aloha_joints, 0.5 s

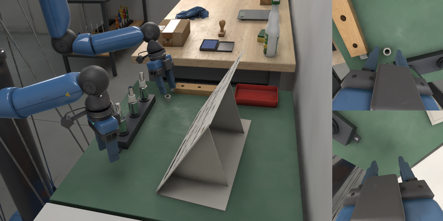R joints -9 -8 114 0 -106 -40, 380 -169 91, 0 0 -100, 75 -66 0, 56. L joints 15 -6 105 11 -86 -41, 445 268 58, 27 -13 -96, -44 -90 0, 46. Torso joints 761. Base. Camera 744 -810 669, -23 81 -54, 97 24 -7
[0.260, -0.110, 1.832, 0.197, -1.494, -0.708, 0.48, -0.152, -0.132, 1.989, 0.002, -1.858, -0.696, 0.60, 0.761, 0.000, 0.000, 0.000]

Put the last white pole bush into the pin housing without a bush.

[0.257, -0.113, 1.716, 0.200, -1.371, -0.731, 0.06, -0.152, -0.132, 1.990, 0.002, -1.858, -0.696, 0.60, 0.761, 0.000, 0.000, 0.000]
